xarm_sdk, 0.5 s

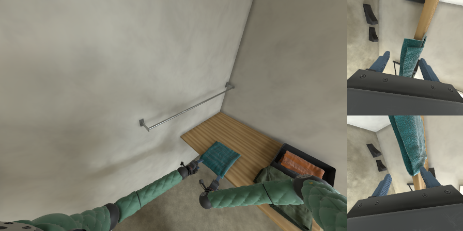R 591 -255 766, 80 -50 -34, 26 -23 94, 77. L 708 -129 765, 65 -68 -34, 25 -23 94, 79. Base. Head 9 37. Camera 147 12 1705, 78 12 -61, 15 -99 0
right.set_servo_cartesian([591.0, -254.6, 766.2, 109.9, -3.4, 56.9])
right.set_gripper_position(595)
left.set_servo_cartesian([707.9, -129.5, 764.7, 109.9, 1.4, 43.9])
left.set_gripper_position(611)
base.move(0.0, 0.0, 0.0)
head.move(8.6, 37.2)

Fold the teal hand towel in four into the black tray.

right.set_servo_cartesian([635.6, -294.8, 768.0, 109.8, -3.4, 57.0])
right.set_gripper_position(476)
left.set_servo_cartesian([752.2, -170.7, 765.7, 110.1, 1.3, 44.0])
left.set_gripper_position(587)
base.move(-0.1, 0.1, 0.0)
